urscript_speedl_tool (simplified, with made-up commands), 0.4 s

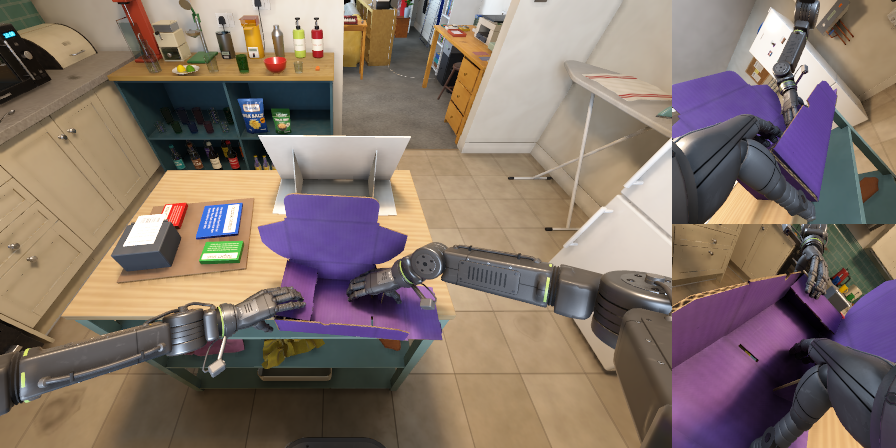R 98 628 320, -2 100 2, -100 -2 7, 81, tips 13 -21 96, 18 102 97, 4 103 98, -11 103 94, -24 98 78. L -116 587 260, 47 85 25, -75 53 -40, 81, tips 12 11 103, 17 -89 104, 3 -89 105, -11 -90 102, -24 -88 86. Base. Head 0 47. Camera 1493, 0 73 68, 100 0 0

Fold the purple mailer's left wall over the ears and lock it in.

right: speedl(in_tool([0.000, 0.000, 0.000, 0.00, 0.00, 0.00]), a=5)
right: rq_move(0)
right: set_thumb([0.001, -0.003, -0.002])
right: set_index([0.000, 0.000, 0.000])
right: set_middle([0.000, 0.000, 0.000])
right: set_ring([0.000, 0.000, 0.000])
right: set_little([0.000, 0.000, 0.000])
left: speedl(in_tool([-0.001, -0.003, 0.000, 0.01, 0.04, 0.07]), a=5)
left: rq_move(18)
left: set_thumb([0.000, -0.024, 0.003])
left: set_index([-0.002, 0.026, 0.002])
left: set_middle([0.001, -0.004, -0.001])
left: set_ring([0.000, 0.000, 0.000])
left: set_little([0.000, 0.010, 0.005])
set_base([0.000, 0.000, 0.000])
set_head([0.00, 0.00])
